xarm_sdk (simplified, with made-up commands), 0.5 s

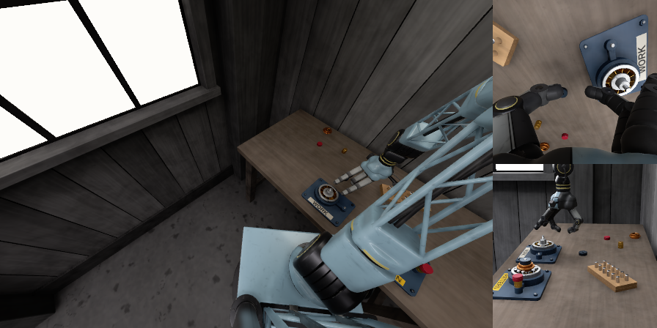R 452 -313 988, 0 0 -100, -34 94 0, 36, tips 0 -32 157, 30 124 158, 0 27 160, -30 125 157. Base. Camera 12 209 1689, 58 5 -81, 9 -100 0
arm.set_servo_cartesian([451.5, -313.5, 987.7, 179.7, -0.2, -160.2])
arm.set_gripper_position(199)
arm.move_thumb(0.0, -31.6, 156.6)
arm.move_index(30.3, 124.1, 157.6)
arm.move_middle(0.0, 27.4, 160.4)
arm.move_ring(-30.3, 124.6, 156.9)
base.move(0.0, 0.0, 0.0)

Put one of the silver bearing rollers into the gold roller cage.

arm.set_servo_cartesian([474.1, -431.0, 974.0, 180.3, -0.1, -151.9])
arm.set_gripper_position(124)
arm.move_thumb(0.0, -25.8, 157.5)
arm.move_index(30.3, 125.4, 157.0)
arm.move_middle(0.0, 20.2, 159.9)
arm.move_ring(-30.3, 124.5, 156.9)
